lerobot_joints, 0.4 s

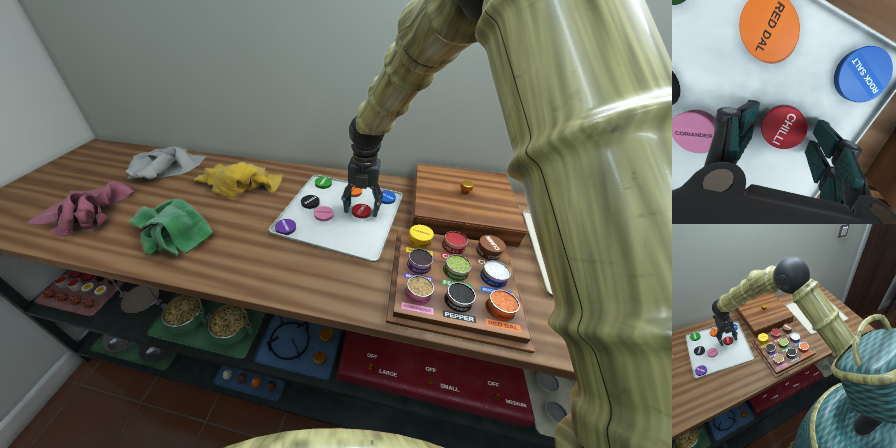R joints 133 -8 10 87 -3 -45 27, 826 -59 847, 0 0 -100, -21 -98 0, 71. Torso joints 526. Base. Head 1 41. Camera 134 2 1382, 75 2 -66, 2 -100 0
{"j1.pos": 132.5, "j2.pos": -7.6, "j3.pos": 9.8, "j4.pos": 87.5, "j5.pos": -3.3, "j6.pos": -44.7, "j7.pos": 26.7, "grip.pos": 64, "t1.pos": 525.6, "forward.pos": 0.0, "left.pos": 0.0, "turn_left.pos": 0.0, "pan.pos": 1.2, "tilt.pos": 41.2}

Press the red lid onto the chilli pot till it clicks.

{"j1.pos": 132.3, "j2.pos": -7.6, "j3.pos": 9.7, "j4.pos": 87.4, "j5.pos": -3.4, "j6.pos": -44.6, "j7.pos": 26.7, "grip.pos": 41, "t1.pos": 525.6, "forward.pos": 0.0, "left.pos": 0.0, "turn_left.pos": 0.0, "pan.pos": 1.2, "tilt.pos": 41.2}
